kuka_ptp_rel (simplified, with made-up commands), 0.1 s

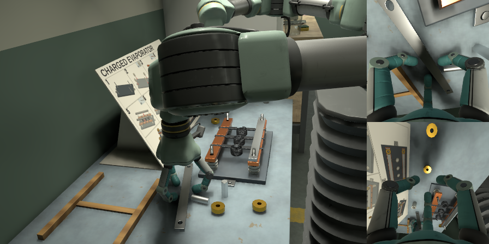R joints 98 44 -97 103 -118 106 43, 499 -233 965, 0 0 -100, -95 32 0, 40, tips 0 -28 147, 25 14 147, -24 14 147. L joints 96 33 -114 102 -113 81 -123, 491 164 854, 0 0 -100, -98 -21 0, 44, tips 0 30 132, 26 -15 133, -26 -15 132. Torso joints 351. Base. Camera 272 738 1289, 31 -87 -39, -95 -30 -8

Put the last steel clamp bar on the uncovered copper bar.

L: PTP_REL {A1 -0.17, A2 -0.02, A3 -0.04, A4 -0.05, A5 -0.11, A6 -0.13, A7 0.07}
L: GRIP(43.8)
